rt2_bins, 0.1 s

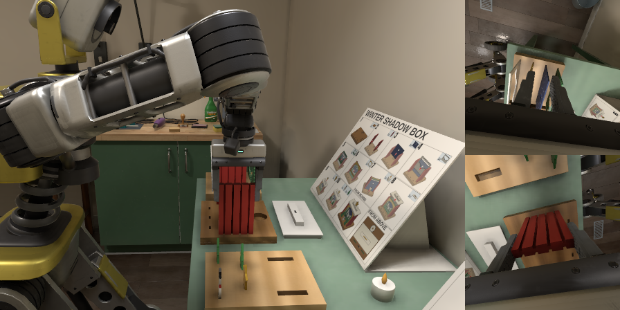R 374 -40 112, 0 0 -100, -100 8 0, 77. L 415 362 191, 0 1 -100, 100 -7 0, 26. Base. Camera 260 -723 409, 14 95 -29, 99 -14 2

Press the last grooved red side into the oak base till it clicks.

0 128 128 130 128 128 128 99 128 128 128 128 128 128 195 128 128 128
